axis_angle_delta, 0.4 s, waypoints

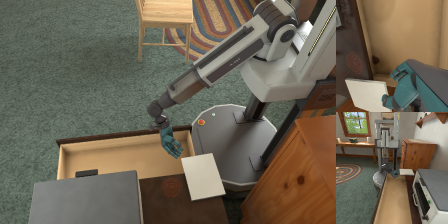R 440 242 644, -62 77 -18, 26 -1 -96, 50, tips 15 15 122, 21 80 123, 4 80 123, -12 81 120, -28 82 106. Camera 600 839 1769, -10 -59 -80, -99 15 2

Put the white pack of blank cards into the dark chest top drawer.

position: -3.2 -0.6 -1.3; rotation: -0.10 0.53 -0.84 23.1; gripper: 5.0; thumb: 0.0 0.0 0.0; index: 0.0 0.0 0.0; middle: 0.0 0.0 0.0; ring: 0.0 0.0 0.0; little: 0.0 0.0 0.1
